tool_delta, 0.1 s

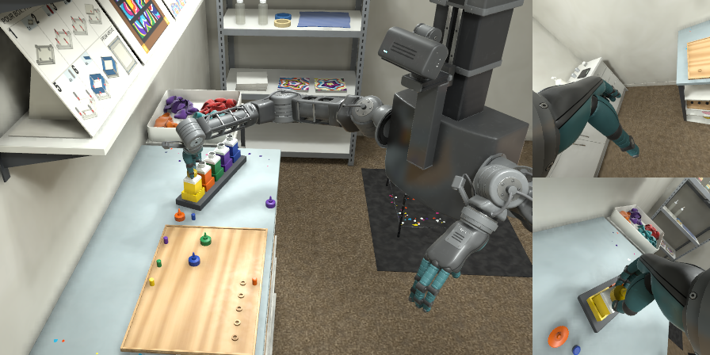R -259 975 1559, 2 100 -4, -12 4 99, 26, tips 15 26 124, 24 66 125, 7 68 125, -10 42 56. L 322 725 749, -1 100 0, 81 1 58, 96, tips 15 12 123, 21 -106 124, 4 -106 125, -13 -107 122. Base. Camera 1103, 0 54 84, 100 0 0

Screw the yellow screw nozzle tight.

R499500501500500500486t501504499i500498499m500498499r500501500 L500500500 B500500500
